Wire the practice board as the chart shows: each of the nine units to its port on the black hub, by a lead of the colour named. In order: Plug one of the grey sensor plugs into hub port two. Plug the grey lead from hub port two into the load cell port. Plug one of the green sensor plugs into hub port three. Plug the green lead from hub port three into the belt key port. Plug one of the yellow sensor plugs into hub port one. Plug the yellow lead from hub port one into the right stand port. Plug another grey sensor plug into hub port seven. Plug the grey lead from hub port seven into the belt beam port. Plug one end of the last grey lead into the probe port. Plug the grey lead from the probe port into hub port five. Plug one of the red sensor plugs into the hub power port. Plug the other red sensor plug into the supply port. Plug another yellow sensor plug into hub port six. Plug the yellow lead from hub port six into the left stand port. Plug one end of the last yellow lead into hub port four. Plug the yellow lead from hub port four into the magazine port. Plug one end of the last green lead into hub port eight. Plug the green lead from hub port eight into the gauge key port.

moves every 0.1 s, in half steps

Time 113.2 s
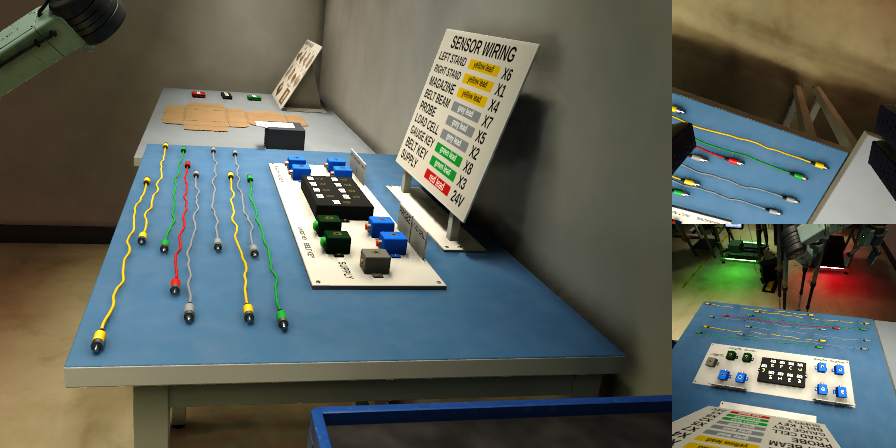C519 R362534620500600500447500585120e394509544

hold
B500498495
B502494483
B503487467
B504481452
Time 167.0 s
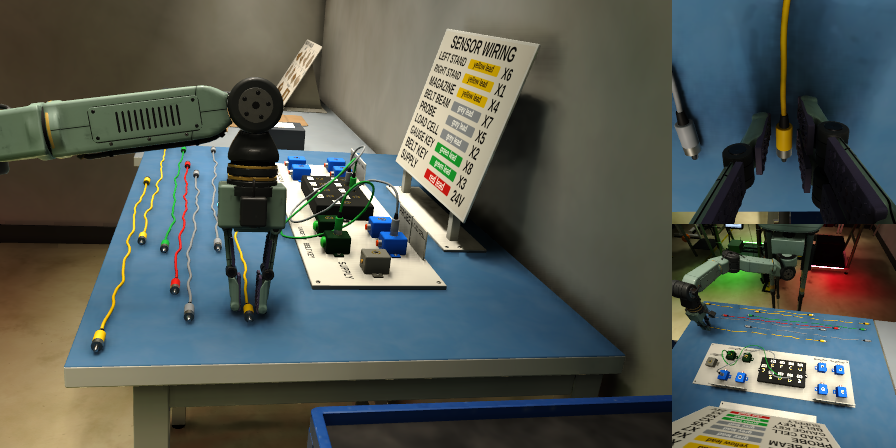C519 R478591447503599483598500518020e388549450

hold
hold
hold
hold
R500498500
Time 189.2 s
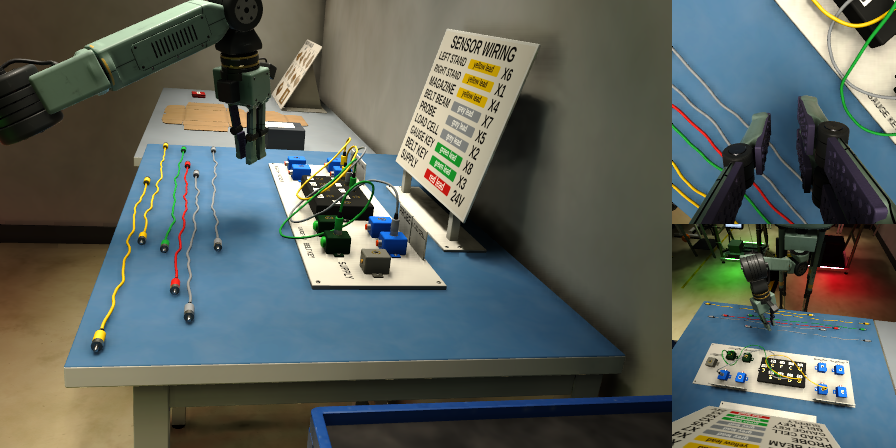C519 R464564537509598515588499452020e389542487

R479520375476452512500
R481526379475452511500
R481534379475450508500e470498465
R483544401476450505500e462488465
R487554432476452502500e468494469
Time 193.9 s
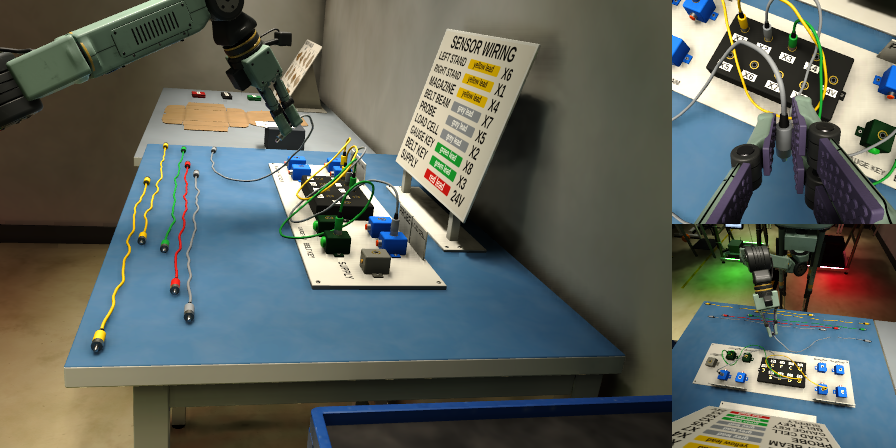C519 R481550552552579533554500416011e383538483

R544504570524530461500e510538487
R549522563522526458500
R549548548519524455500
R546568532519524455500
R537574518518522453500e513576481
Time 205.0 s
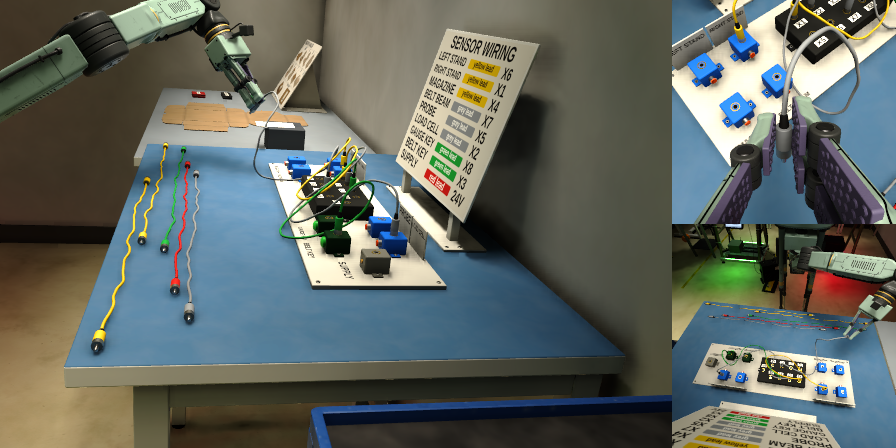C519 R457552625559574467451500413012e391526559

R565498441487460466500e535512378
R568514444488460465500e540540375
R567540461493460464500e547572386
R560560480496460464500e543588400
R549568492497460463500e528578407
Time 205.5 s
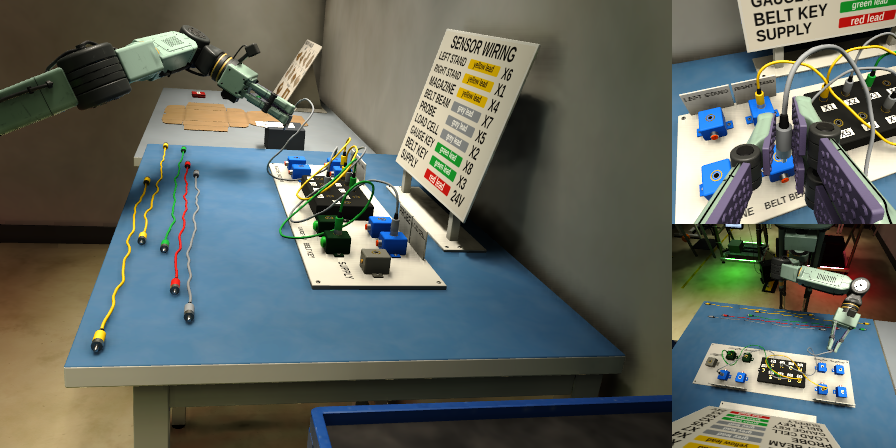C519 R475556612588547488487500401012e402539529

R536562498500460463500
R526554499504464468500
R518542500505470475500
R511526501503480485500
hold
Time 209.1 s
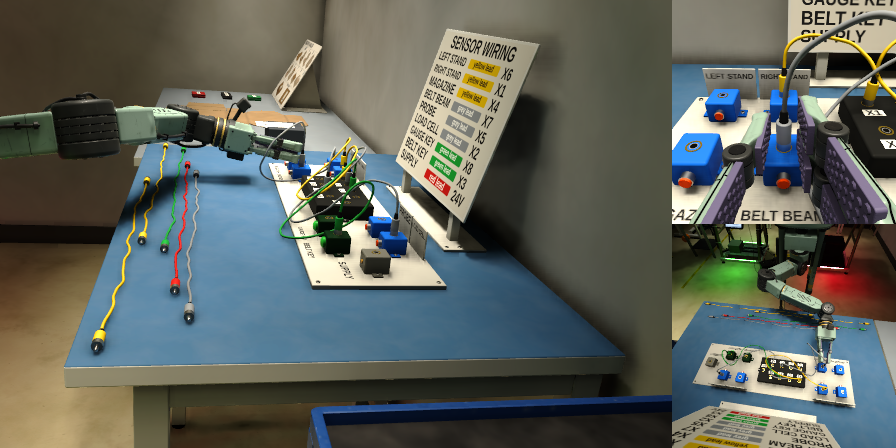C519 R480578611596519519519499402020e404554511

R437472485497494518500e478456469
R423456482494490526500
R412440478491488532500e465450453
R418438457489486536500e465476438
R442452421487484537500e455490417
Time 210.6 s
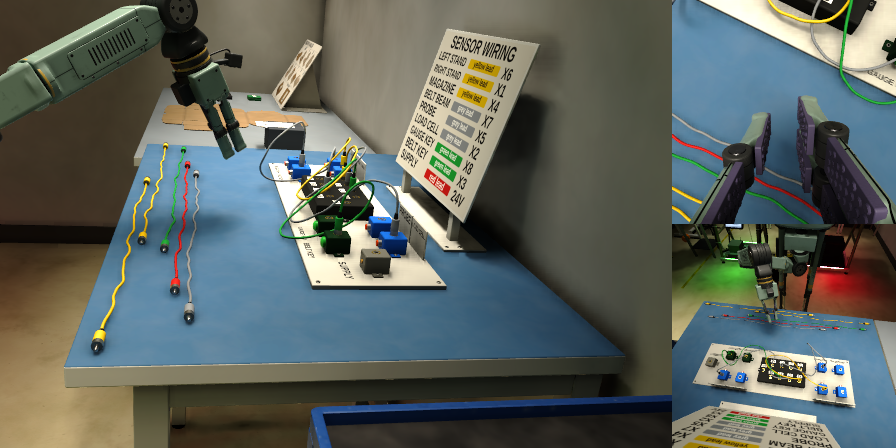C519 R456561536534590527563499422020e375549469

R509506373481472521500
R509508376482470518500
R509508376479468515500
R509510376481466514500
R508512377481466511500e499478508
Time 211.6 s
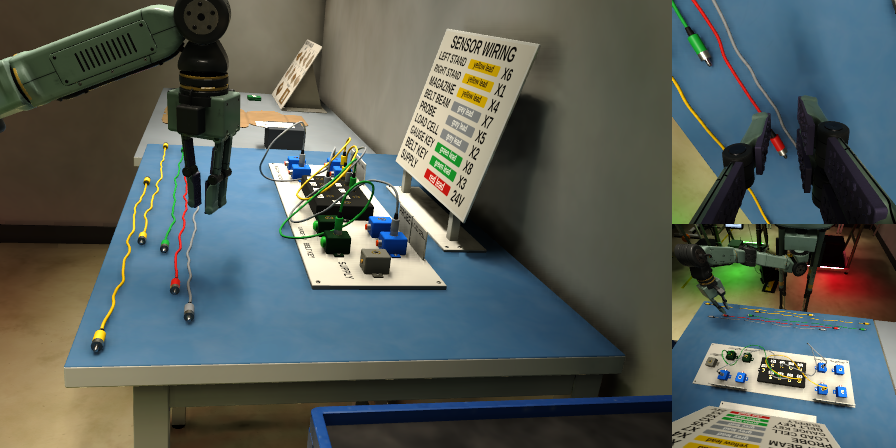C519 R458567471501600505597500474020e375543472

R478522392481464503500
R478528395480464501500
R491540407482464500500
R511550427482464500500
R525554449483466499500
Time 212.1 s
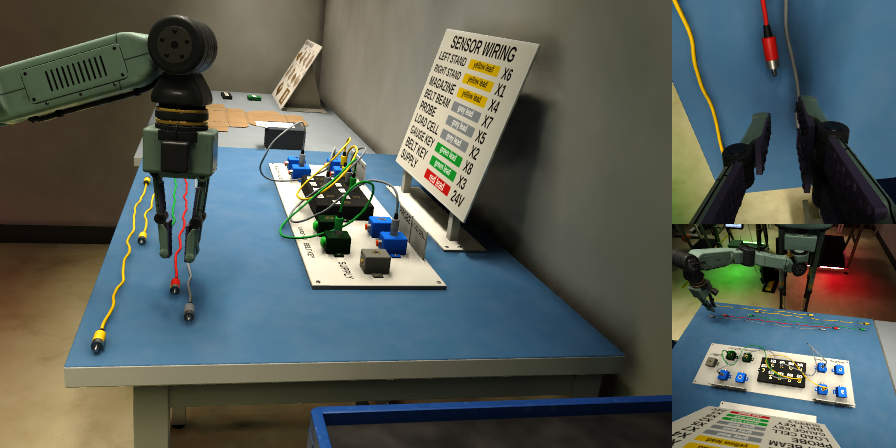C519 R456577447501599489600500508020e371546467

R529548470486472499500
R524532485490482498500
R512514495494492500500
hold
hold
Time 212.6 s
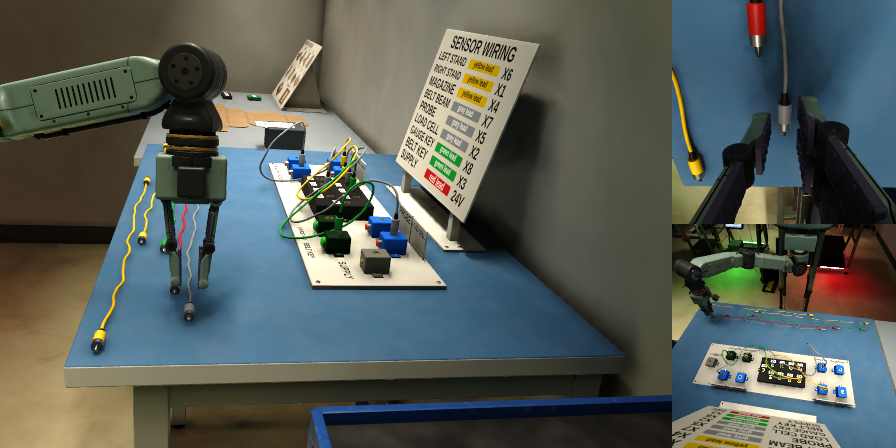C519 R460582444503599484598500519020e373549467

hold
R501514502500502497500
R501528504500504497500
R501536502
R500532500
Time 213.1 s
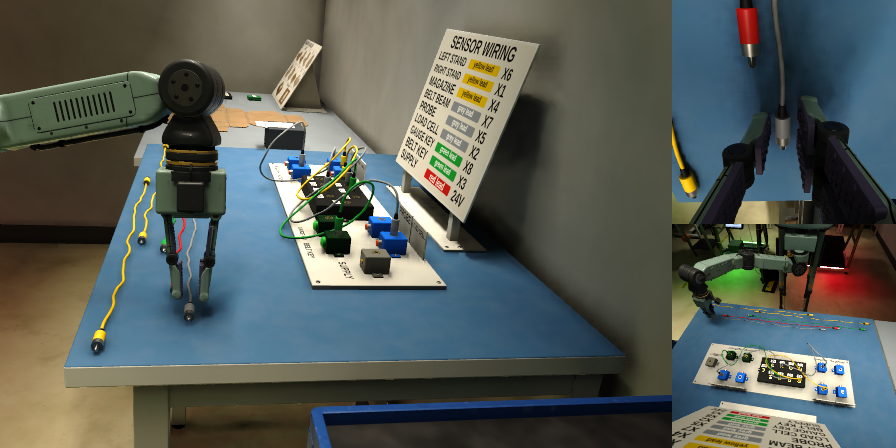C519 R460588444504599483598499517020e371551465

R500524500
R500516500
hold
hold
hold
R500500500500500500480
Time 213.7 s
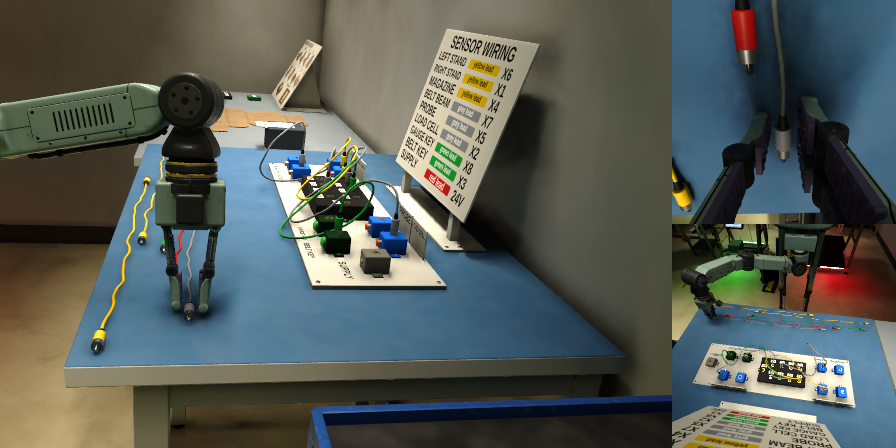C519 R460591444504599483598499517020e370553464

hold
hold
hold
hold
hold
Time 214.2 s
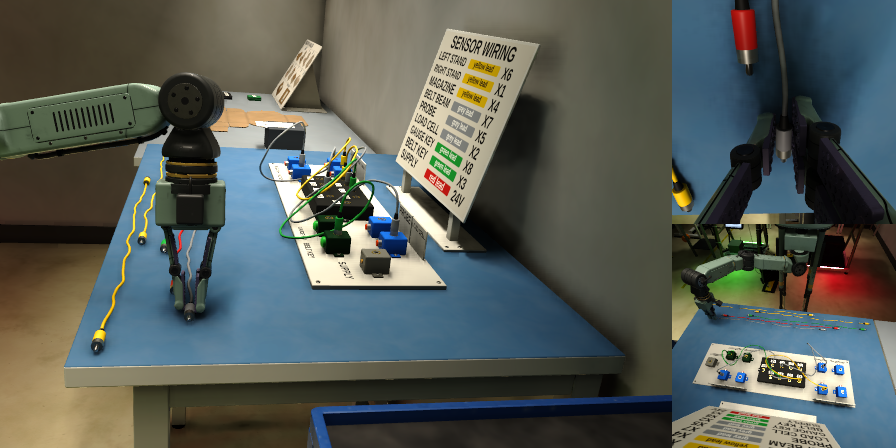C519 R460591444504599483598499517012e370553464

hold
hold
R500492500
R500478500501502502500
R491458508504510502500
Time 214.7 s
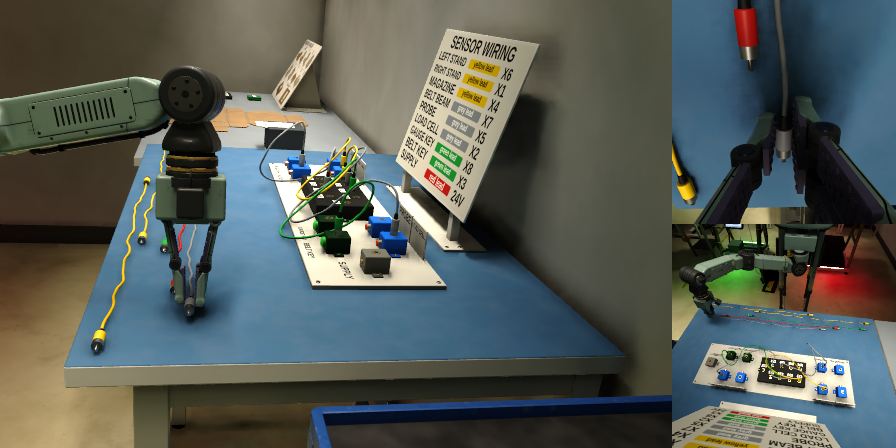C519 R460588445503599484599499516011e371552465

R477440522510522502500
R473428545517532501500
R479430568521538500500
R494438587524540500500
R504446594526542499500
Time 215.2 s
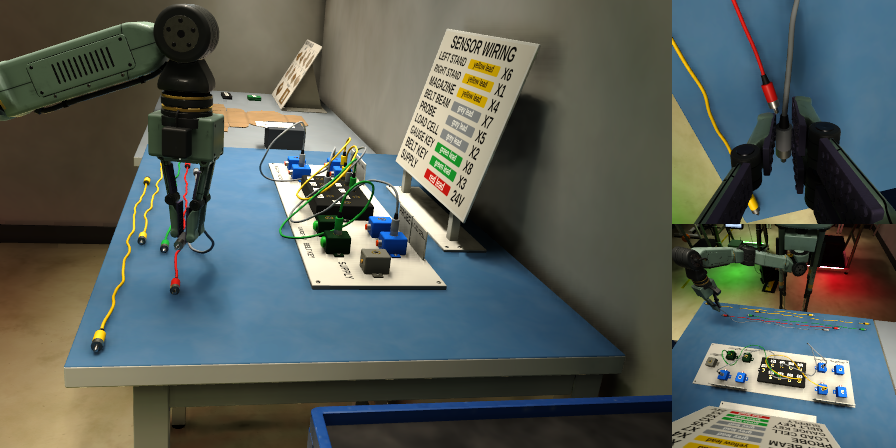C519 R456570461501600501599499484011e371545468

R516454592526544496500
R525460587523542493500
R535464583523542490500
R544466581525542489500
R551468575525540486500
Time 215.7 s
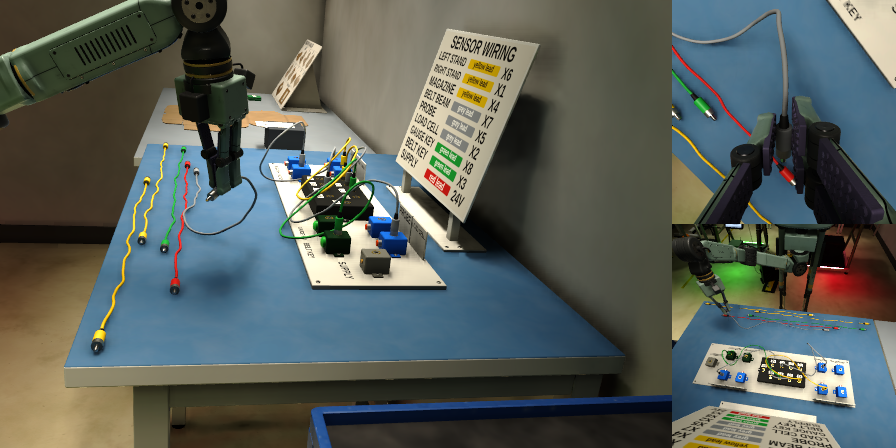C519 R464560484513597520585500447011e376542473

R561468574525540483500
R570470569523538480500
R580472566523536478500
R590476562523534475500
R600480561524534469500
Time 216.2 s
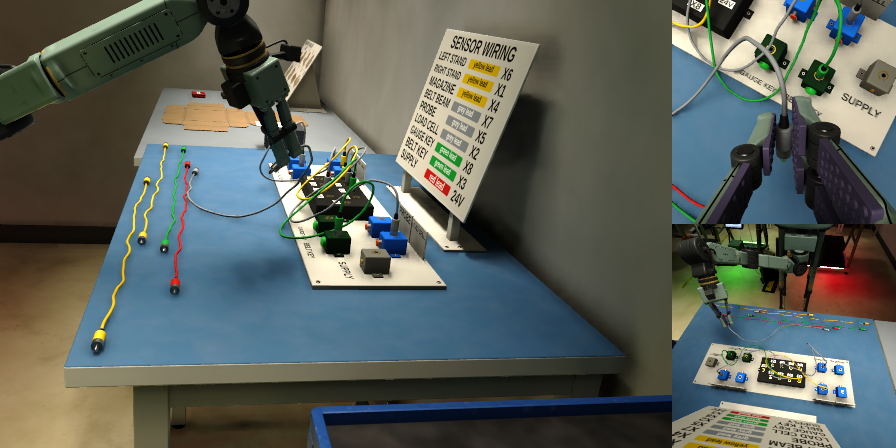C519 R486552502540586532562500422011e382543478

R603484562524532466500
R603486564522528465500
R596494568520526462500e517542501
R580508574519526460500
R567530566519524457500
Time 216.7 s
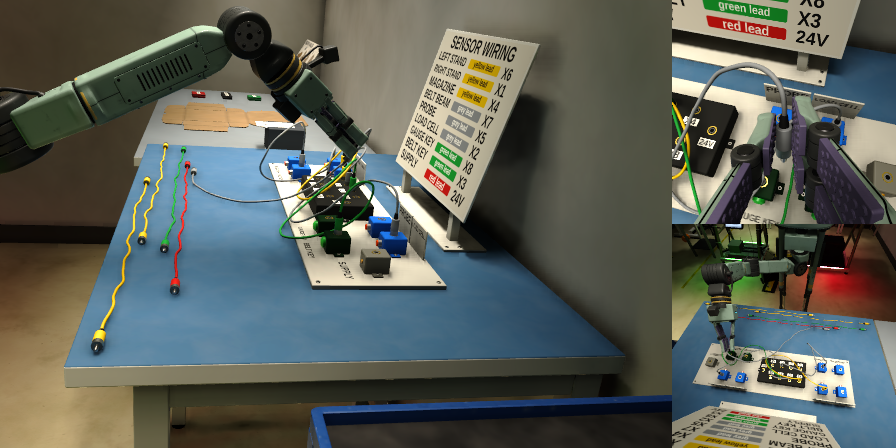C519 R510551520572562531540500408011e387551481

R563554551517522456500
R554570532515522456500
R541572520512522455500e491584474
R527562513512518458500e497592484
R519548510510514465500
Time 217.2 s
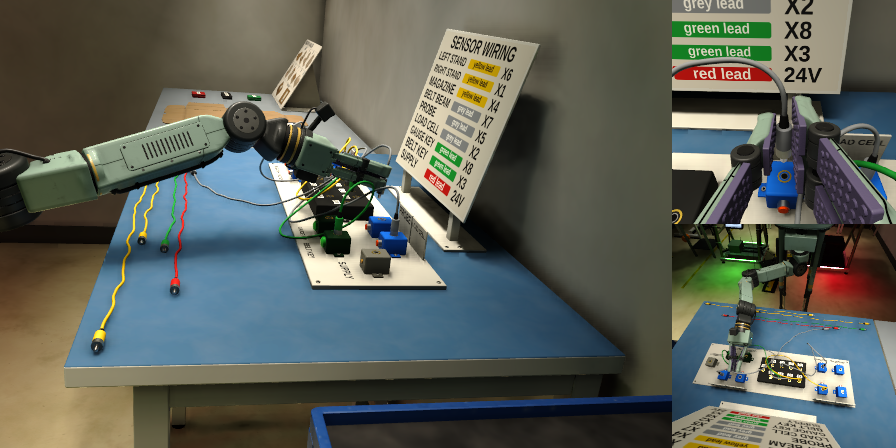C519 R522568527594526521522500402011e386571475

R510528505504510478500
R503510503501504489500
hold
hold
hold
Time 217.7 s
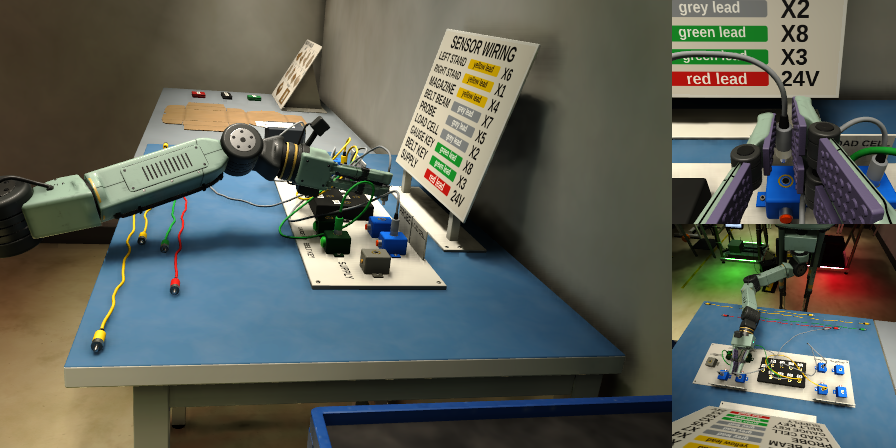C519 R523570528597519518519500402011e386581475

hold
hold
hold
hold
hold
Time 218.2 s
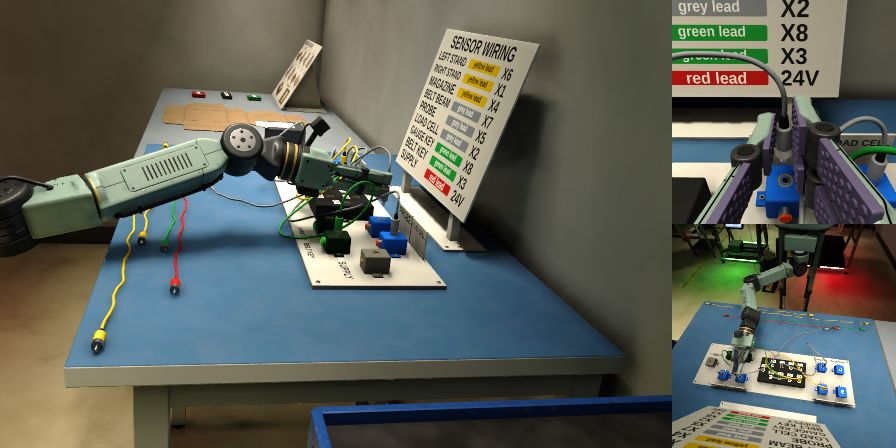C519 R523570528596519518519500402011e386581475

hold
hold
hold
hold
hold
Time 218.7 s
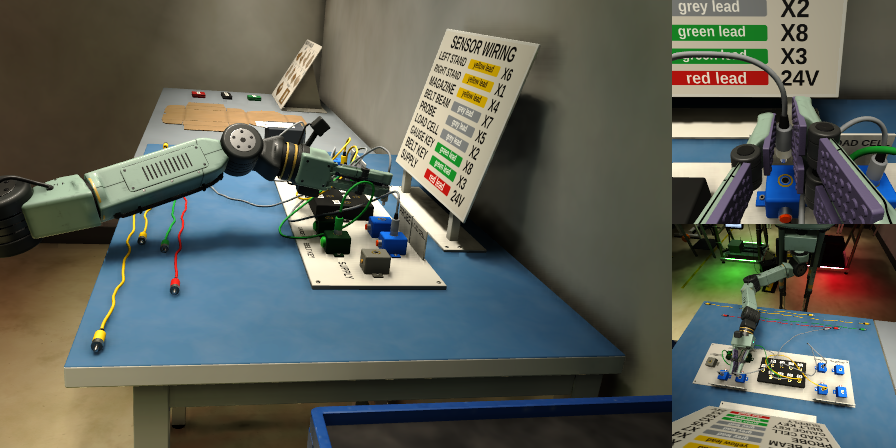C519 R523570528596519518519500402011e386581475

R502510499
R500522497499500498500
R500526497
R500524500
R500520500e495506497
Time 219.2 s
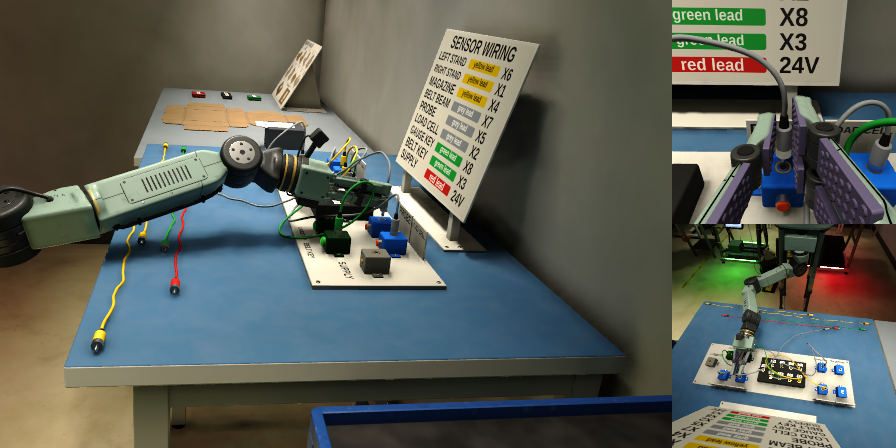C519 R523575527597518518519499402011e386584475

R500518500e499500498
R500514500498500501500e496504498
R500520500
R500524500500500503500
R502526499
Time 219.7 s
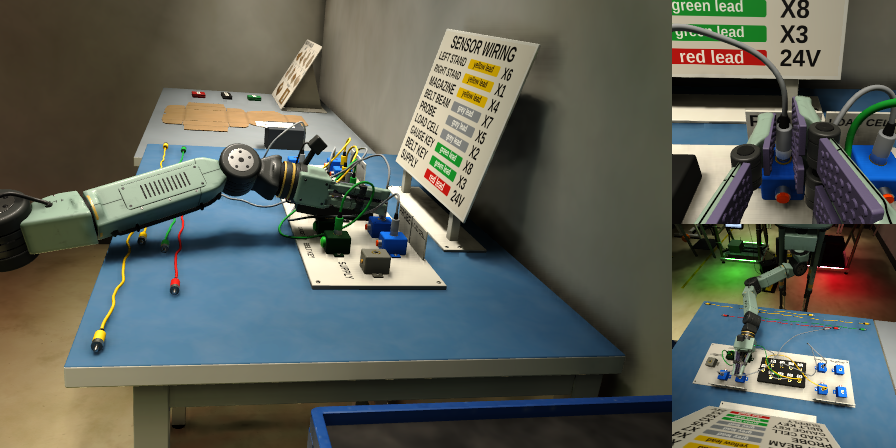C519 R523578527597517519519499402011e386586475

R503526500500500506500
hold
hold
hold
R502506499
R502498499500500503500
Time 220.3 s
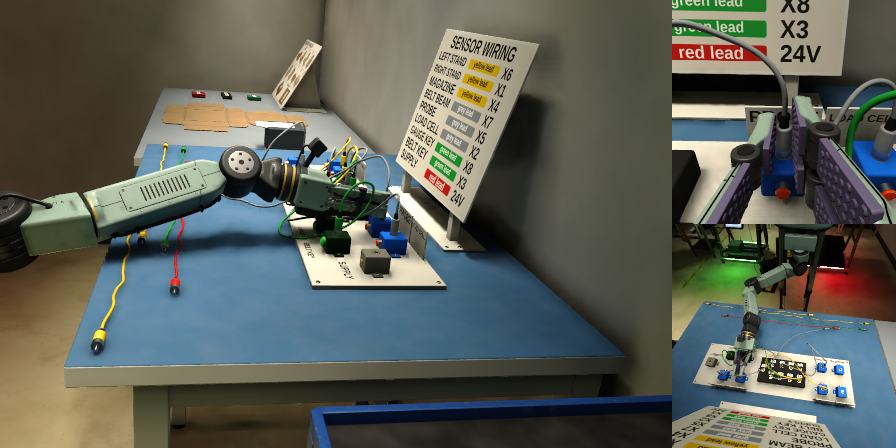C519 R523579527597518519519499402011e385586475

R500496500
hold
hold
R500496500500500500510
R500496500502500499508
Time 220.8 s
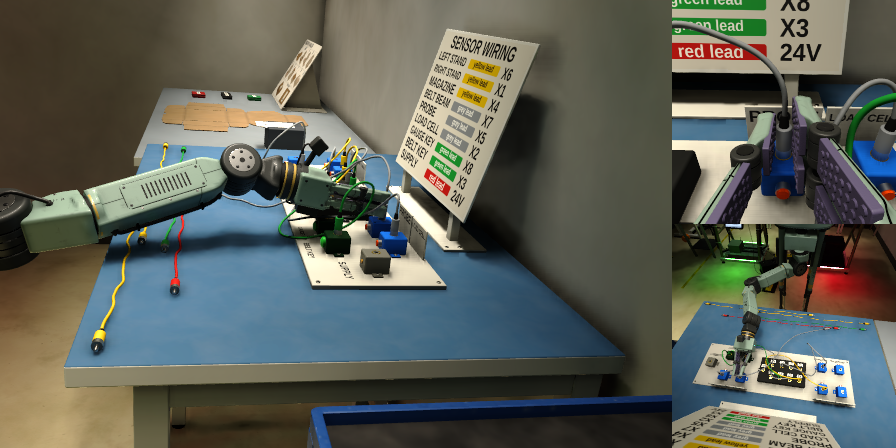C519 R523578527596519519519499402014e386585475

hold
R500502500500500500500
R490500498498500501500
R474494494498500504500
R454482489498500513500
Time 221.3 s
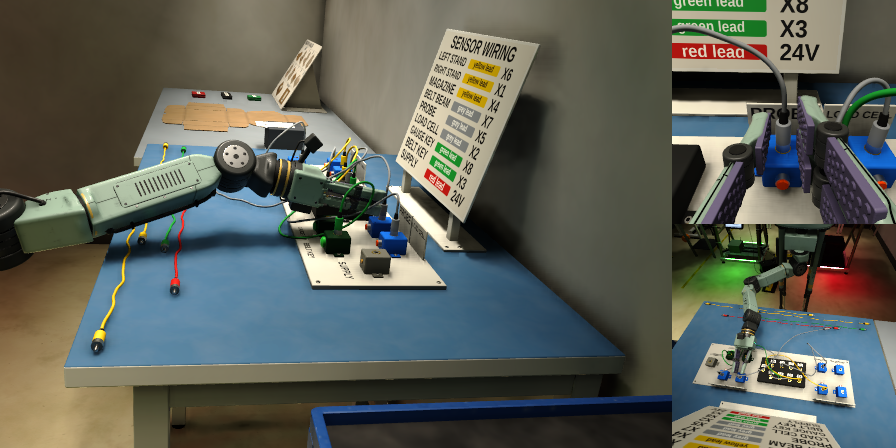C519 R519577526596521518519499402019e384585473

R436470487495500528500e470420462
R420452484491502539500
R409436483489502549500
R399434505489500554500
R396448539489500557500
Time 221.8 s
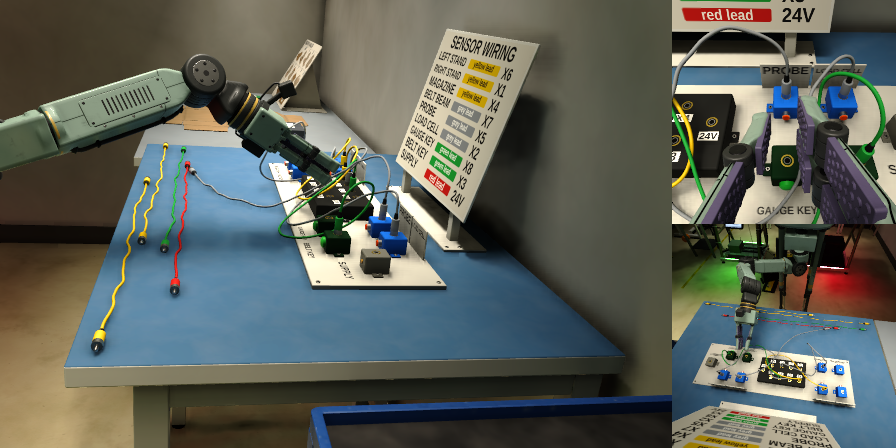C519 R496563525581557514518499402019e376559467

R403470568490502556500
R407484585491506558500
R412492594492512555500e549438582
R416498599493518553500e560458594
R419504602495526552500e555464601
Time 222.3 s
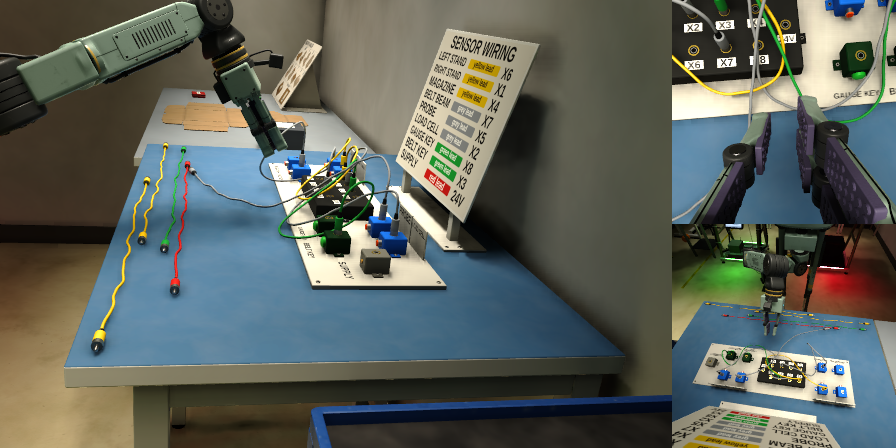C519 R475560546549587505510500401020e385540483

R420506600498532547500
R423508601500538540500
R423510603503542534500
R423512603505546530500
R423514598507548526500
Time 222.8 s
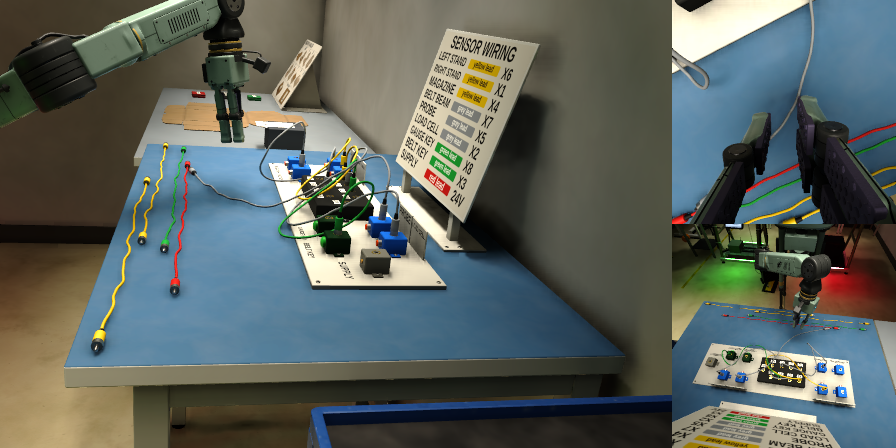C519 R452563575514599495470500405019e394533507

R423516598508550522500
R423520598509550519500
R423526598512550516500
R422532596513552515500
R435544577513552515500
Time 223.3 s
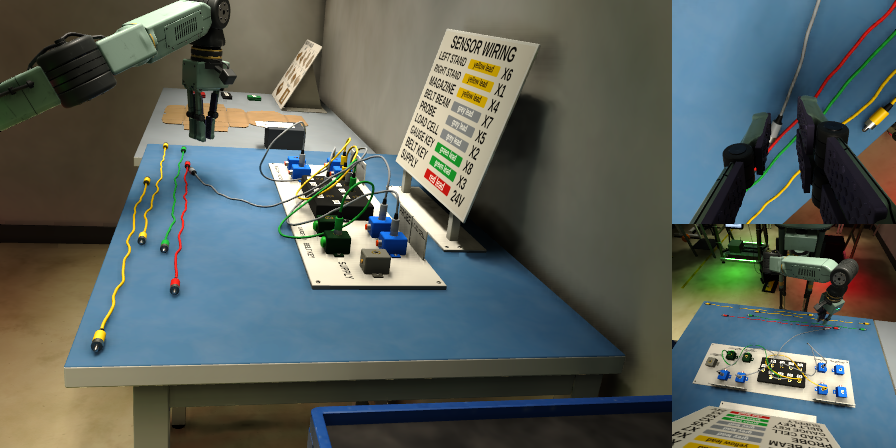C519 R432570601497600502430500428019e398533520

R456556553515552514500
R477560528516548513500e511534472
R492550507515538508500e508534464
R500532500510524505500
R502514499505512503500
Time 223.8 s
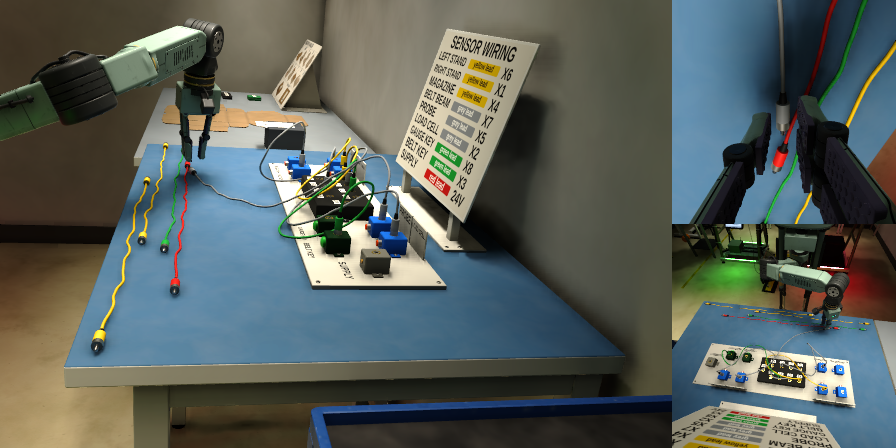C519 R427582606492599514411500455020e400540515

hold
hold
R502516499502496499500
R504532499502494499500
R504536499
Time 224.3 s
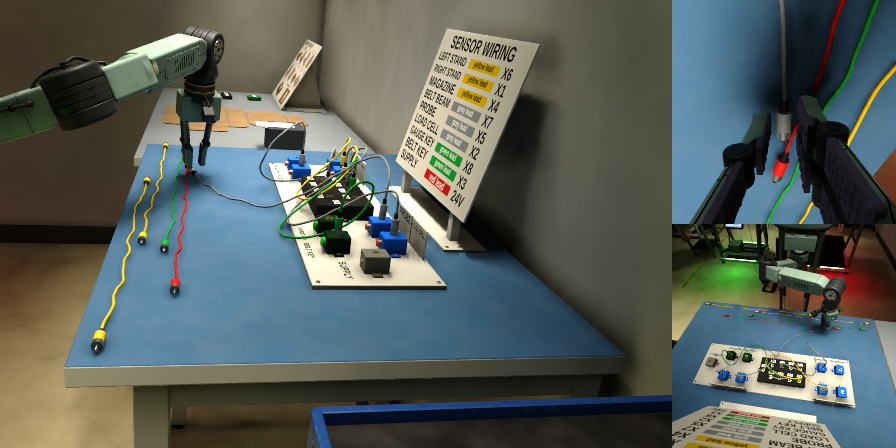C519 R428586606492598515411500454019e400542514

R503532500
R500524500
R500518500
R500508500
hold
hold
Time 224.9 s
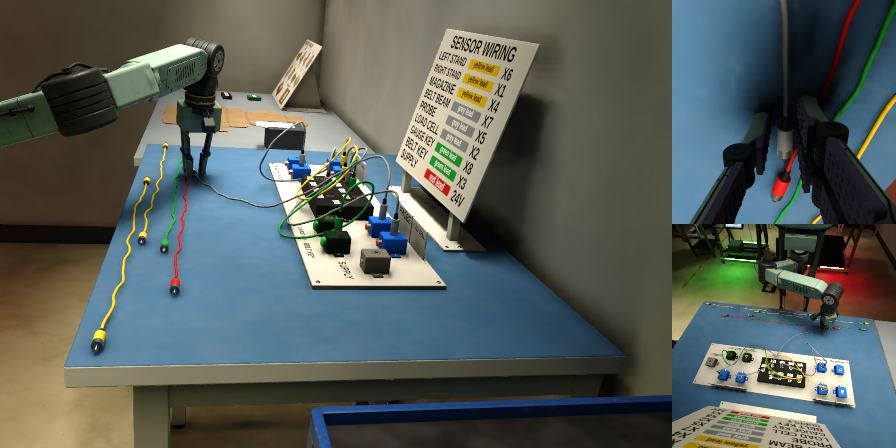C519 R428591606492598515411500454019e401544513

R500502500500500500481
hold
hold
hold
hold
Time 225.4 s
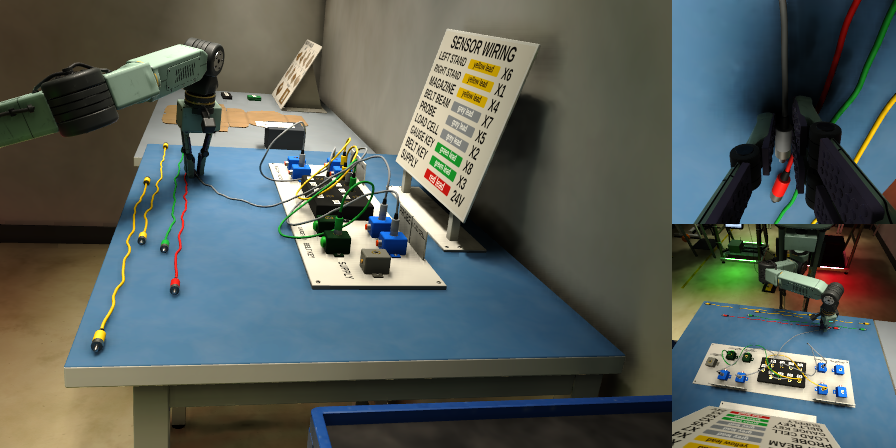C519 R428591606492599515411500454012e401544513

hold
hold
hold
R500492500499500498500
R500480500497498497500
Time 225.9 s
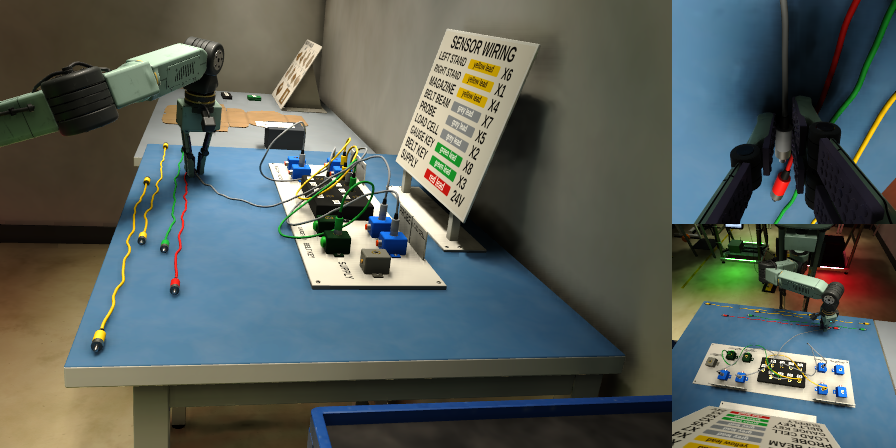C519 R428590606493599515411500454012e401544513

R501462502493492495500
R501444502484484490500
R511434498476476484500
R529424494469470479500
R548428485468468475500
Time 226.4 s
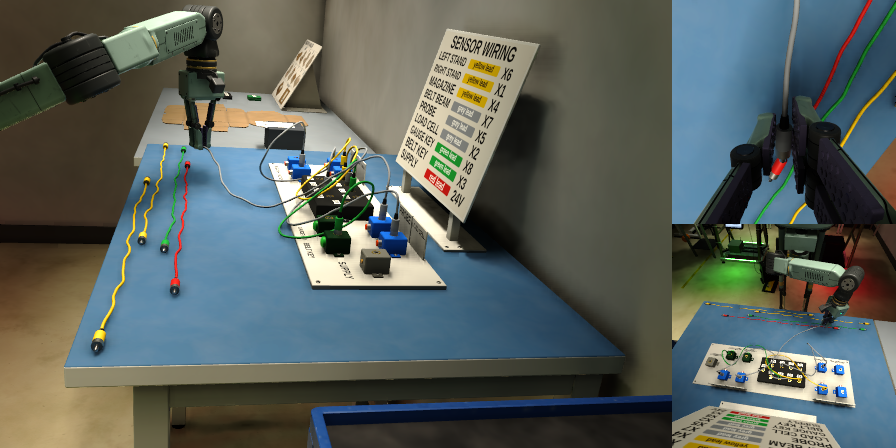C519 R431575605502600498420501440012e398533524

R560436480469468474500
R567446477472468471500
R573450474473466468500e493486519
R573454471474466467500e498496504
R573458471477468464500e496494493
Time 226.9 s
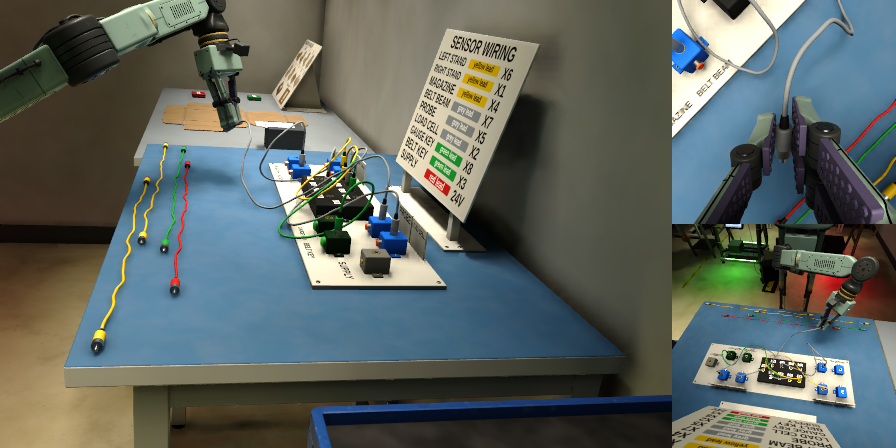C519 R450559598535591477445500417012e395526532

R577460470479466463500e499502477
R579464469480466462500e510518465
R582470469483466462500e518536453
R582476469487466461500e518544445
R586488471489466459500e519556436
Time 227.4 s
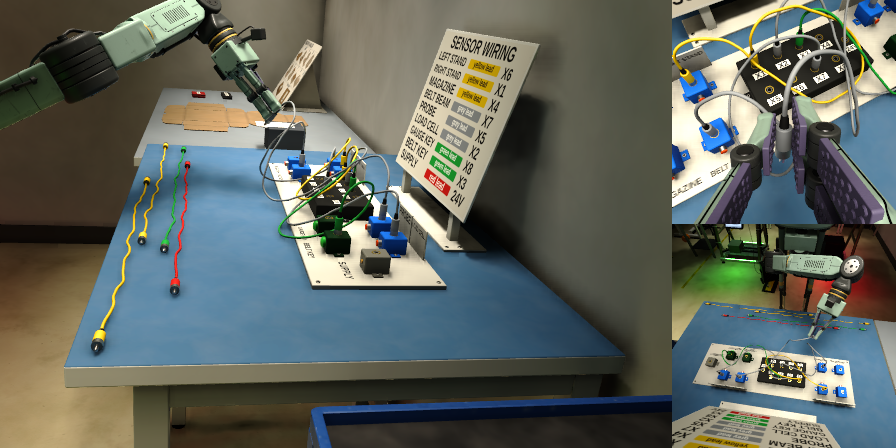C519 R471551590569569480472500404012e398532523

R588506474490466458500e514556430
R583532484495466457500
R572558491497466457500
R556570497499466459500
R541570502502464459500e491560426
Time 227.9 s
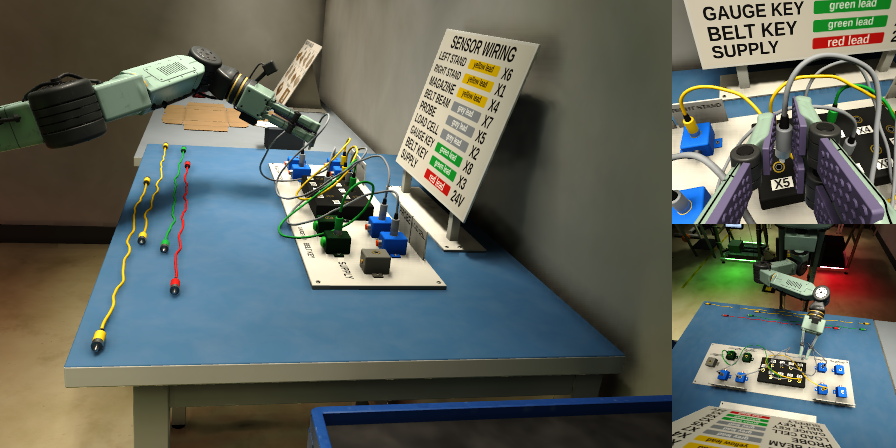C519 R490562587593537502502500400012e399547504

R527558503503468463500e488554434
R517544501504472470500e489554444
R508530501504480480500e493544464
R503514500
hold
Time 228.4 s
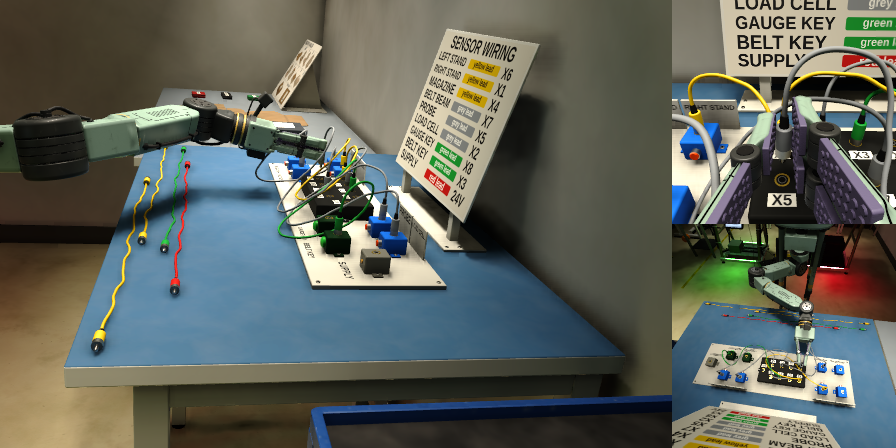C519 R494570587596519519519500402012e397558493

hold
hold
R500512500499500498500
R498520501497498497500
R498524501
R500522500499500498500
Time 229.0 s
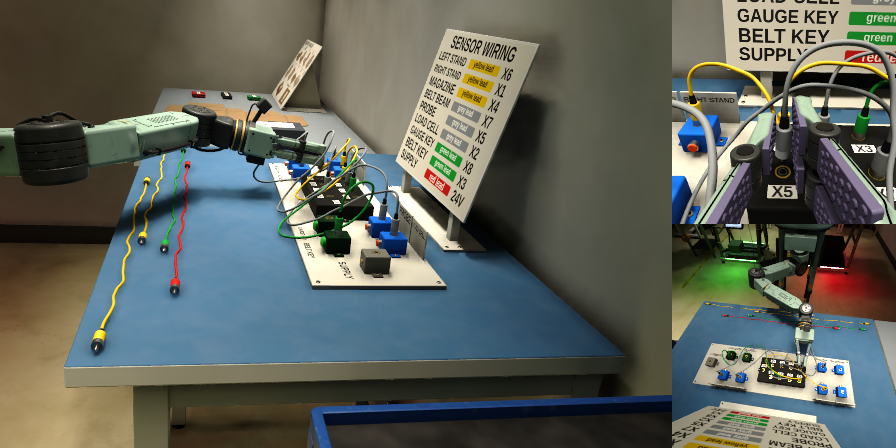C519 R494573587596518519520498402012e398561493

R500522500
R501520502
R500516500
R500518500e501504502
R500524500e499494498
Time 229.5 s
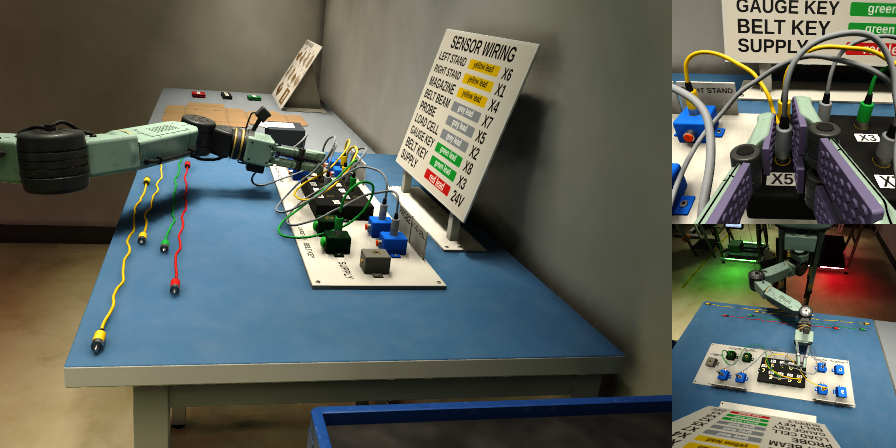C519 R494577587597517519520498402012e398563493

R502528499e500488503
Re500490503
hold
hold
hold
R503508500
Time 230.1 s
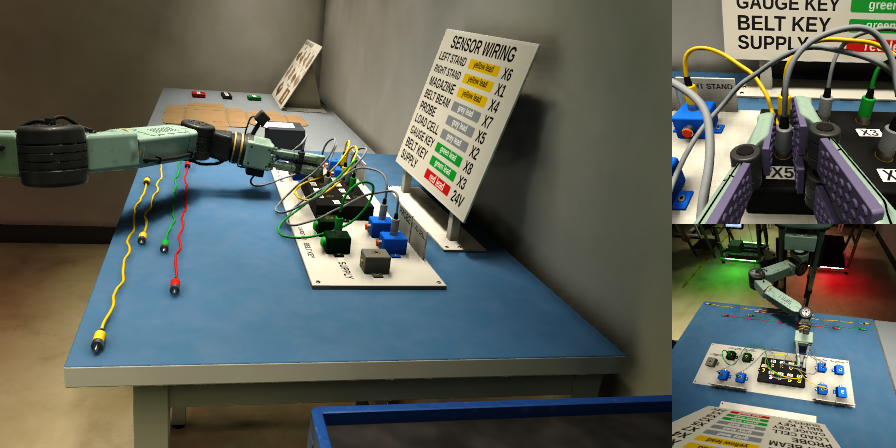C519 R493579587597516519520498402012e398561493

R501500502
R501498502
hold
R500498500
hold
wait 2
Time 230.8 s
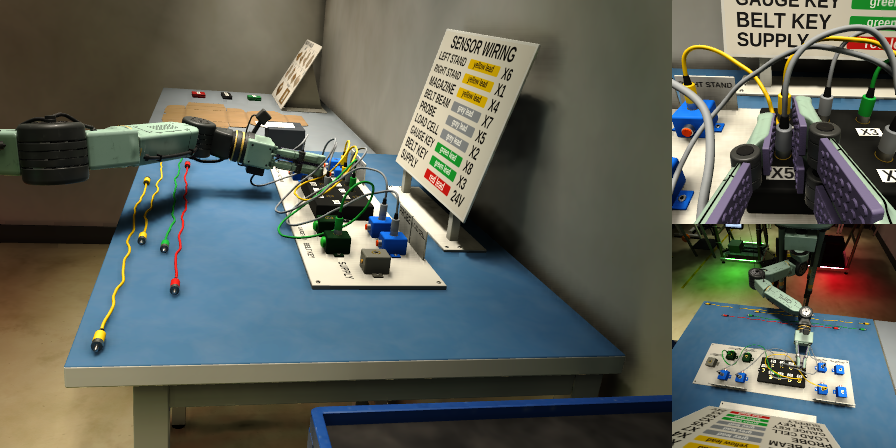C519 R494579587597518519520498402012e398560493

R500498500500500500510
R500498500500500500508
hold
hold
R493500498501502502500
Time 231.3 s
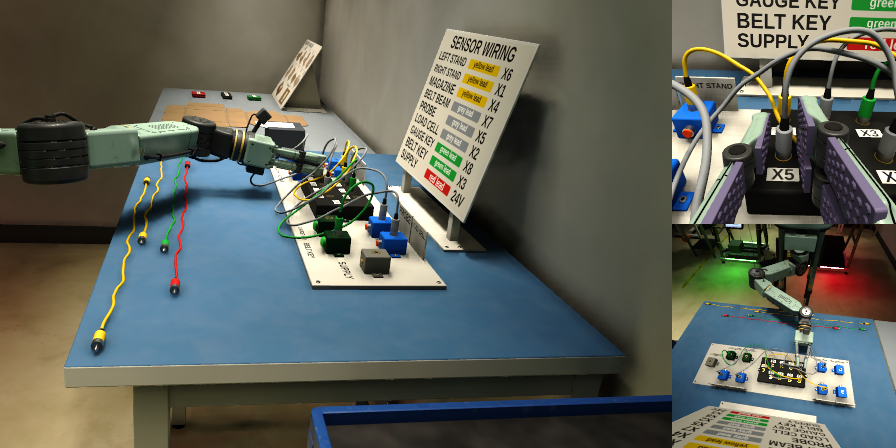C519 R493578587597518519519498402020e398560493

R482496497500504503500
R468490493498510510500
R454484492497518518500e497454515
R442472494498526525500
R433460492499534533500
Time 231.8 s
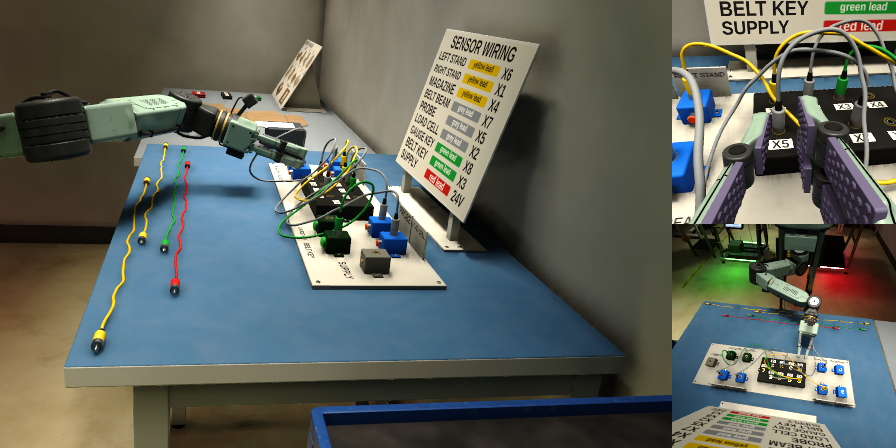C519 R482573585595532504504499400020e397552496

R430452492500538537500
R429446495503538537500
R429452503504538536500
R425462517507540536500
R424476531510540536500
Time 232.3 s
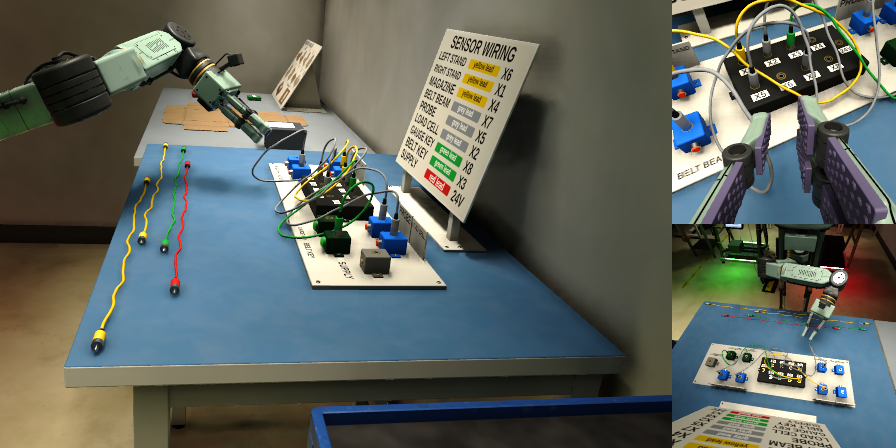C519 R463562587575561477471500404020e399539512

R425488541512538535500
R427496547514538535500e507484591
R432502550516538534500e494468582
R435508553519538531500e483458570
R434508555522540531500e483464563
